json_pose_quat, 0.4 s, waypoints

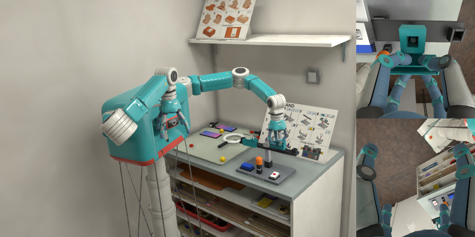R 285 -209 453, 0 0 -100, 0 100 0, 126, tips 0 -73 123, 72 0 123, 0 72 123, -72 0 123. L 536 322 195, 4 -3 -100, 84 55 2, 20, tips 0 15 122, 17 0 122, 0 -18 122, -19 0 123. Base. Camera 1040 -1264 961, -53 78 -34, 84 53 -11
{"right": {"position": [0.285, -0.209, 0.453], "rotation": [0.001, 0.000, -1.000, 0.000], "gripper": 0.126, "thumb": [0.000, -0.073, 0.123], "index": [0.072, 0.000, 0.123], "middle": [0.000, 0.072, 0.123], "ring": [-0.072, 0.000, 0.123]}, "left": {"position": [0.536, 0.322, 0.195], "rotation": [0.025, 0.476, 0.879, -0.001], "gripper": 0.020, "thumb": [0.000, 0.015, 0.122], "index": [0.017, 0.000, 0.122], "middle": [0.000, -0.018, 0.122], "ring": [-0.019, 0.000, 0.123]}, "base": [0.000, 0.000, 0.000]}

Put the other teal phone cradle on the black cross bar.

{"right": {"position": [0.285, -0.209, 0.454], "rotation": [0.002, 0.000, -1.000, 0.000]}, "left": {"position": [0.537, 0.323, 0.191], "rotation": [0.023, 0.476, 0.879, -0.004], "gripper": 0.005, "thumb": [-0.001, -0.014, 0.102], "index": [-0.021, 0.001, 0.089], "middle": [-0.002, 0.022, 0.087], "ring": [0.022, 0.001, 0.089]}}
